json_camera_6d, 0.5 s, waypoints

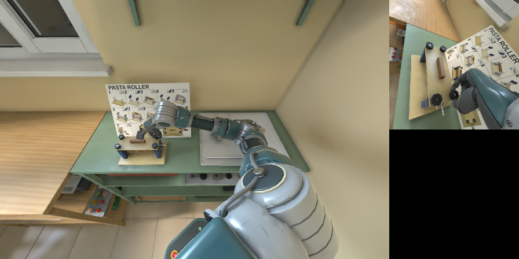R -186 36 619, 1 64 76, -79 -47 40, 5, tips 0 32 122, 18 61 124, 6 45 63, -10 43 56, -22 41 51. Base. Head -39 50. Camera 619, 0 -64 -77
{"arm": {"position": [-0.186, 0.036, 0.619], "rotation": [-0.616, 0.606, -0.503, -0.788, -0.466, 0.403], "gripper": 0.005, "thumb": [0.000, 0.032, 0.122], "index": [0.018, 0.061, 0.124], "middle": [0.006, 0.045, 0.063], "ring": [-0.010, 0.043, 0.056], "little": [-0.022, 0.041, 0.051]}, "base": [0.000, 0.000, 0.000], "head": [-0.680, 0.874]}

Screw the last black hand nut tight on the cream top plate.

{"arm": {"position": [-0.184, 0.035, 0.619], "rotation": [-0.622, 0.605, -0.497, -0.783, -0.469, 0.409], "gripper": 0.021, "thumb": [0.009, 0.020, 0.124], "index": [0.017, 0.074, 0.126], "middle": [0.006, 0.044, 0.069], "ring": [-0.010, 0.041, 0.060], "little": [-0.022, 0.040, 0.054]}, "base": [0.000, 0.000, 0.000], "head": [-0.679, 0.874]}
